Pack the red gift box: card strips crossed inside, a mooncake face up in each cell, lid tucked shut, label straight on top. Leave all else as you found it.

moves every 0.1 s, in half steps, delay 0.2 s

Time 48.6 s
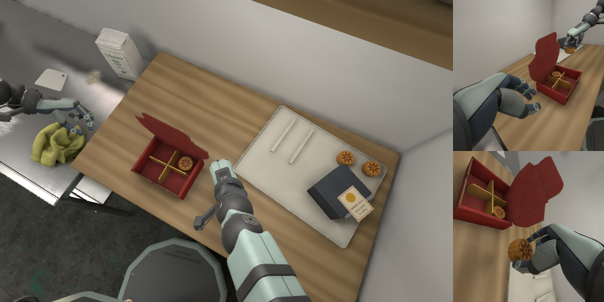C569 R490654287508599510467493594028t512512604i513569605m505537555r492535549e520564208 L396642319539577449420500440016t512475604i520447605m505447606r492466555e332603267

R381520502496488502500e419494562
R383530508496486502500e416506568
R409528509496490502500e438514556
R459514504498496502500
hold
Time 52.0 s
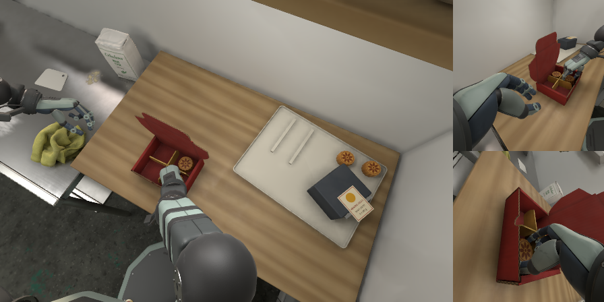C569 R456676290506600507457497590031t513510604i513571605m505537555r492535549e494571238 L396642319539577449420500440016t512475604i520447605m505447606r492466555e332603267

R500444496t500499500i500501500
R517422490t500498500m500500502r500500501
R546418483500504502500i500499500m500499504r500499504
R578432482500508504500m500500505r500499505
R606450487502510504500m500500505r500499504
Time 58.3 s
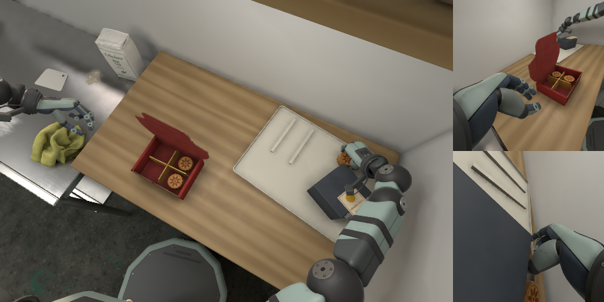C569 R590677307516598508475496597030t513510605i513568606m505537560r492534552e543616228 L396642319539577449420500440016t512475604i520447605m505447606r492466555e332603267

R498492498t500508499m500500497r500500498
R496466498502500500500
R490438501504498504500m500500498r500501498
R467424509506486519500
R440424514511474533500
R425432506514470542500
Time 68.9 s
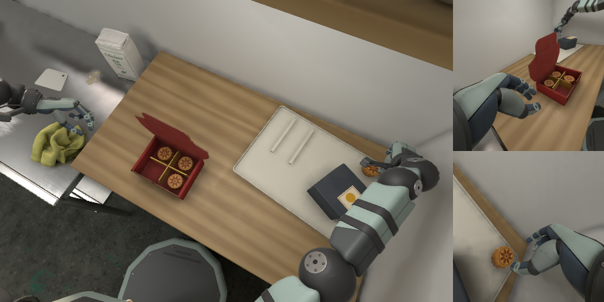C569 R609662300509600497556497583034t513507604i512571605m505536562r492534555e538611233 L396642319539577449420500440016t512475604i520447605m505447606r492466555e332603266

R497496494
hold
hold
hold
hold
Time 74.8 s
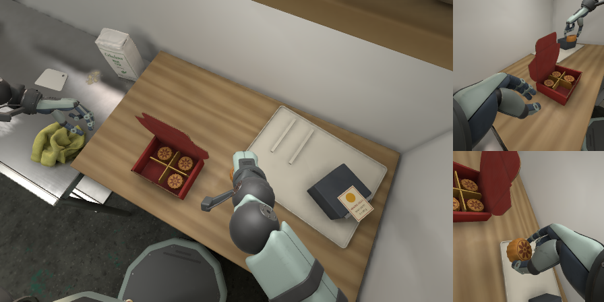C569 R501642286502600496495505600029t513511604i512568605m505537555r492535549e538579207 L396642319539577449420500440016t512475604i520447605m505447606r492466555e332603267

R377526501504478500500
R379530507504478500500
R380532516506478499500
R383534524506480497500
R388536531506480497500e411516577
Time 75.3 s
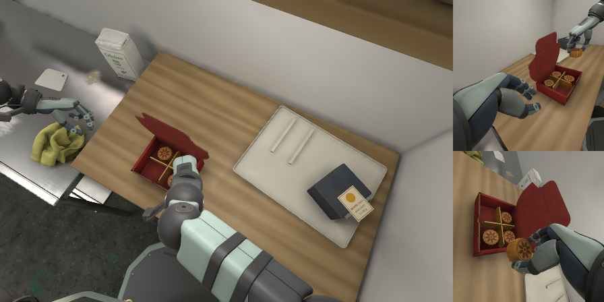C569 R467649287503600499475501597029t513511604i512568605m505537555r492535549e521573224 L396642319539577449420500440016t512475604i520447605m505447606r492466555e332603267

R391538539508480497500e414530573
R414532535506484497500
R458516518504492498500
hold
hold
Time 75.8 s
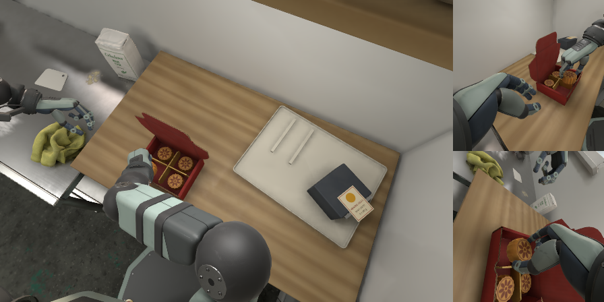C569 R438659296507600506458498591029t513511604i512568605m505537555r492535549e497576243 L396642320539577449420500440016t512475604i520447605m505447606r492466555e332603267

hold
hold
hold
R504500500
hold
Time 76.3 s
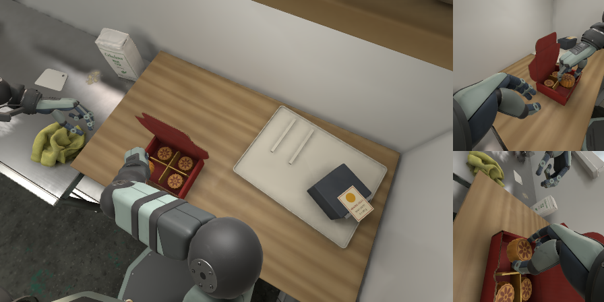C569 R437659297506600507457497590029t513511604i512568605m505537555r492535549e496577243 L396642319539577449420500440016t512475604i520447605m505447606r492466555e332603267

hold
hold
hold
R506518505
R511540509
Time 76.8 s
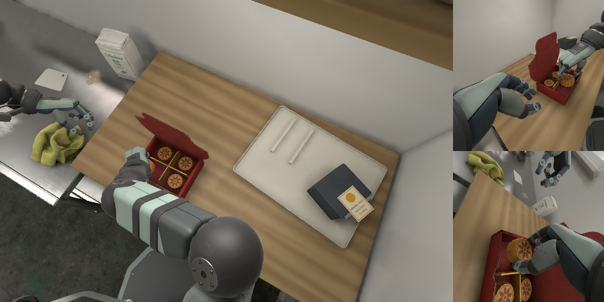C569 R437660297506600507457497590029t513511604i512568605m505537555r492535549e497577243 L396642319539577449420500440016t512475604i520447605m505447606r492466555e332603267

R509546507
R504546500
R500540498
R500534498
R502528498
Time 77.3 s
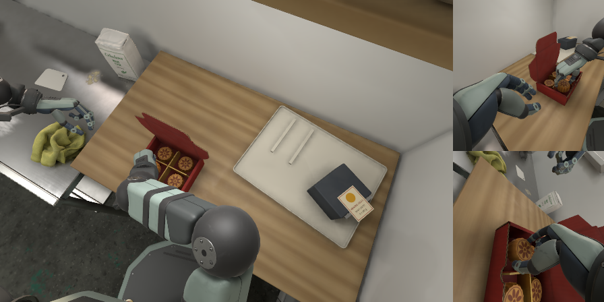C569 R438671299507600507457497590029t513511604i512568605m505537555r492535549e497582247 L396642320539577449420500440016t512475604i520447605m505447606r492466555e332603267

R502522496t499507500i501493500m500501499r500501499
R500512498
hold
hold
hold
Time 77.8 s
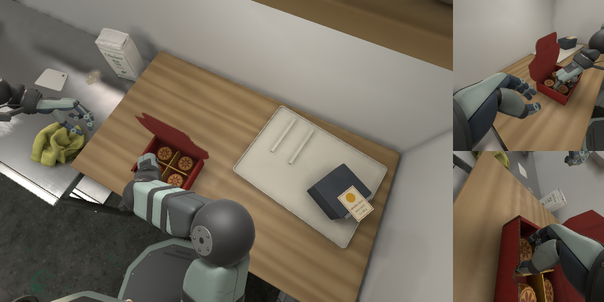C569 R438677299507600507457497590029t512511605i513568605m505538554r492536548e495586250 L396642319539577449420500440016t512475604i520447605m505447606r492466555e332603267

Rt500503500i500496500
Rt501500500i500499500
Rt500499500i500501500
hold
Rt500499500i500501500
Ri500501500
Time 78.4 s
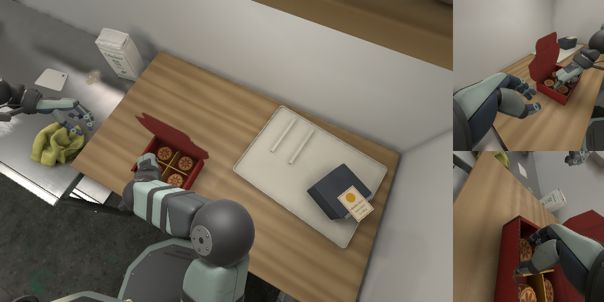C569 R438677299507600507457497590031t512509605i513569605m505538554r492536548e495586250 L396642319539577449420500440016t512475604i520447605m505447606r492466555e332603267

R502486498t500498500i500502500
R502464496
R501440492t500499500i500501500m500500501r500500501
R500422484m500499504r500499504e513462469
R510420467500498500500m500500505r500498505
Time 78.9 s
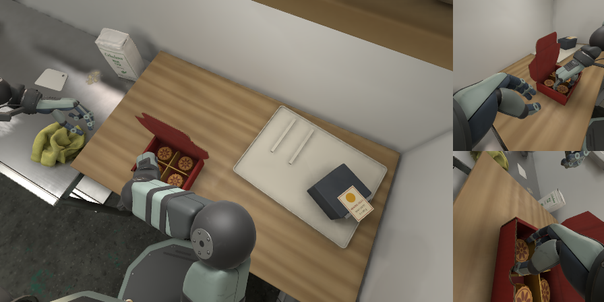C569 R438673299507600507457497590034t512507605i513571605m505538554r492536548e496584249 L396642320539577449420500440016t512475604i520447605m505447606r492466555e332603267

R524428448t501500500m500500505r500498505
R525450452m500500504r500499504
R513476475m500499503
hold
Rm500500501
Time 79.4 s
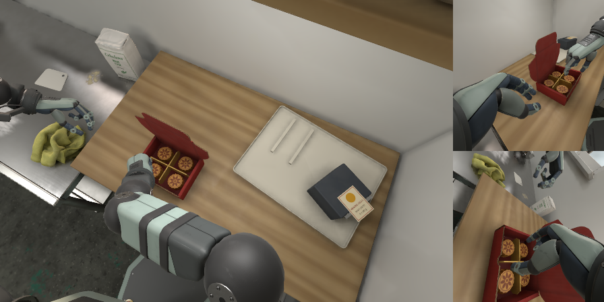C569 R441656291506600507456496590034t512507605i513571605m505537560r492534553e503573237 L396642319539577449420500440016t512475604i520447605m505447606r492466555e332603267

hold
Ri500501500m500500501
Rt500496500i502506500m499501510
Rt500490500i504511500m499510527
Rt500485499i505513500m499535540
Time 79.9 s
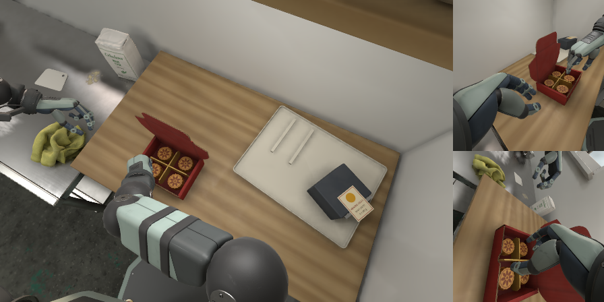C569 R442654290506600507456497590034t513507605i513571605m505537562r492534555e503572237 L396642319539577449420500440016t512475604i520447605m505447606r492466555e332603267

Rt500486499i505512499m501546533
Rm501542515
Ri502503499m501525502
hold
hold
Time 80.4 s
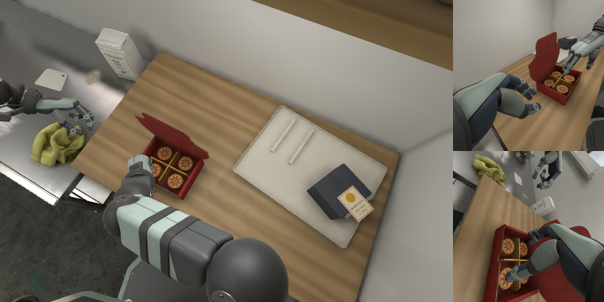C569 R442654290506600507456497590075t513492604i518587605m505573606r492534555e503572237 L396642319539577449420500440016t512475604i520447605m505447606r492466555e332603267

hold
hold
hold
B498503499
B493513497
B486526495
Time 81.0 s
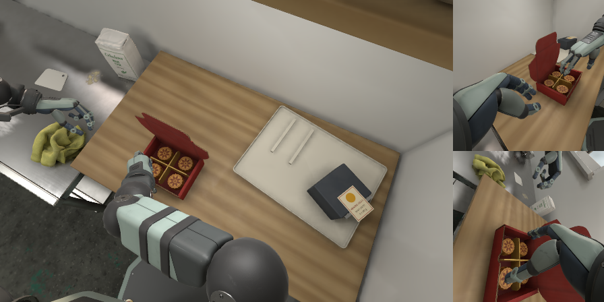C569 R442654290506600507456497590080t512490603i519587605m505590605r492534555e503572237 L396642319539577449420500440016t512475604i520447605m505447606r492466555e332603267

B482532494
B484529495
B490517497
hold
hold
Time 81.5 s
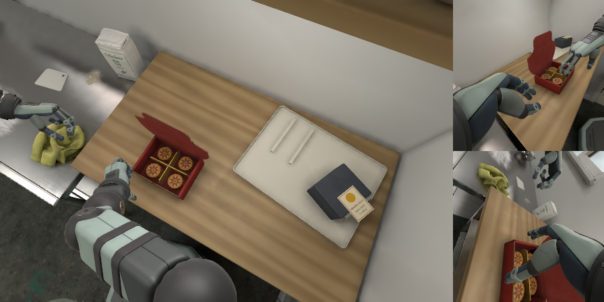C569 R427654285507599507458497591080t512490603i519588605m505590605r492534555e490572232 L382642315539576448419501441016t512475604i520447605m505447606r492466555e319603264

hold
R496498496
hold
hold
hold
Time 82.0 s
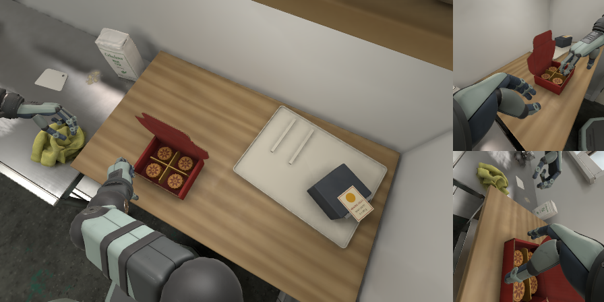C569 R429654285506600507458497591080t512490603i519588605m505590605r492534555e489572231 L384642316538577448419500441016t512475604i520447605m505447606r492466555e319603264

hold
hold
hold
hold
hold
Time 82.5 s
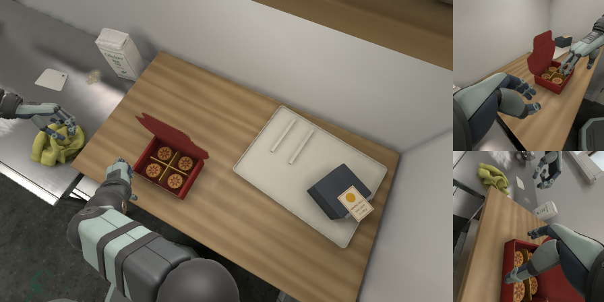C569 R429654285506600507458497591080t512490603i519588605m505590605r492534555e489572231 L384642316538577448419500441016t512475604i520447605m505447606r492466555e319603264

R547486493500518516500t500508502i500497501m500497500 L533486493510494497500t500503500i500497500m500497499
R594474488499534530500t500511502i500494501m500494500 L563472491521486496500
R614474484500540536500t500514501i500491500m500491500 L574462488523484494500i500497500m500497500
R612478486500540536500t500512500i501491500m500490500 L572458487523484492500
R606482489500540534500t500510500m500489500 L568460489521484492500
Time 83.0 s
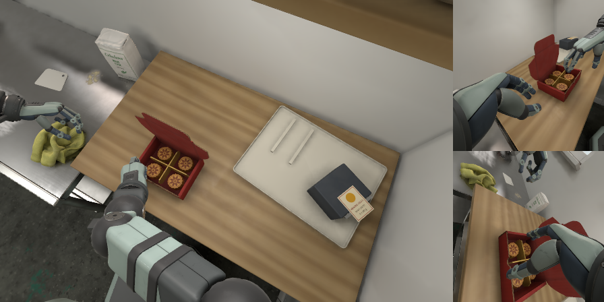C569 R441651284493600507474492596074t513498605i519582606m505585605r492534555e500573225 L392638315542580458423508437020t512477604i520444605m505444605r492466555e316604263

R600484490502540534500t500509500i500495499m500489500e588554425 L563460491521484494500
R599488492502542534500t500510500i500493500m500489500e578562424 L565460491521484494500
R599490492505542533500t500511500i500490500m500489500e564564426 L567460491521484494500
R589494495507540533500t500509500i500489500m500489500 L567462491521484494500
R580496500507540533500t500503500i500490500m500495500 L567464491523482494500
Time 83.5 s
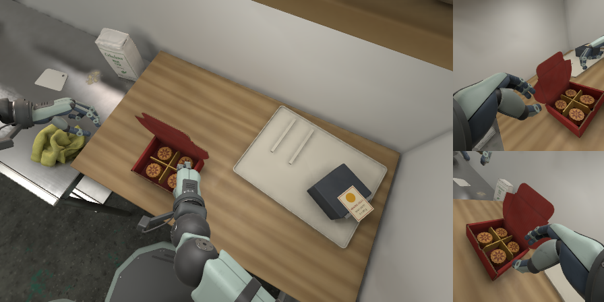C569 R468647281464592517517488598043t513514605i520571606m505569606r492534555e527586204 L411628314551584482434525429022t512478604i520443605m505443605r492466555e316604262

R572496506509540533500t500503500i500494500m500495500 L569470493523482494500
R563496513511540533500t500500499i500498499m500499499 L571474495523482494500
R546496523513538533500t500506499i500497499m500496499r500500499 L571480497523480494500e553484528
R531496533514538536500t500501500i500498500m500498500r500500501 L573488498523480496500
R503492547518534536500t500502500i500498500m500499500r500500501 L572502502523480496500
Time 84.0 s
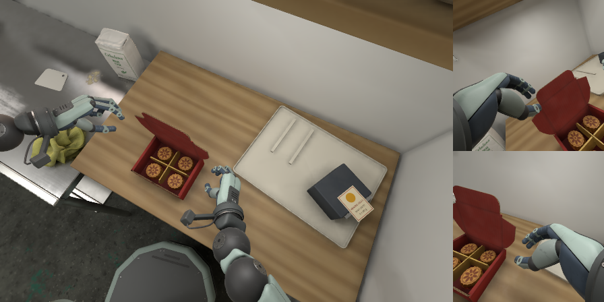C569 R486646283449577539552492585027t513520605i520560606m505560605r492534555e537602188 L429620313556583506447542426022t512478604i520443605m505443605r492466555e325597266

R484488557519530534500t500505499i500496500m500497500r500500498 L568510503523480496500
R484490537512518519500t500499500i500499500m500499500r500499500 L538508502515488495500
R491494511i500501500r500500501 L510502499
R494496497m500501500r500500501
Ri500501500
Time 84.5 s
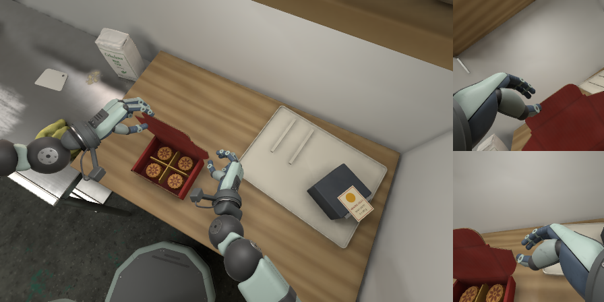C569 R488643296444553564576501565020t513524604i520556605m505557605r492533555e536602195 L447620315556577531461557428022t512478604i520443605m505443605r492466555e341594273

R498498498500500500500
hold
L496500502
hold
hold
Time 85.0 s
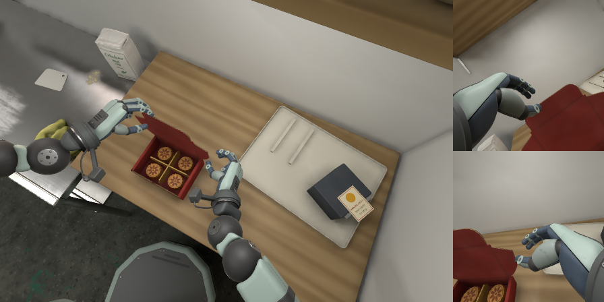C569 R488643296444553564576500565023t512521604i520558605m505557605r492534555e536602195 L447620315556577531461557428022t512478604i520443605m505443605r492466555e341594273

hold
L503516506t500499500i500502500m500502500
L508534515t500498500i500501500
L512536517t501491498i499504499m500504498r500500499
L513526511t500498500i500502500m500502500r500500501
